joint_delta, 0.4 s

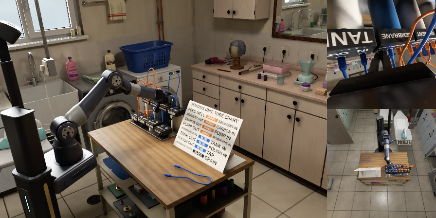R joints 22 62 53 65 26 -81, 801 -198 189, 83 10 -55, -13 99 -1, 13. Torso joints 531. Base. Camera -859 -1200 935, 78 50 -37, 51 -86 -6

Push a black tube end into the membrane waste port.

R500498501496501504515
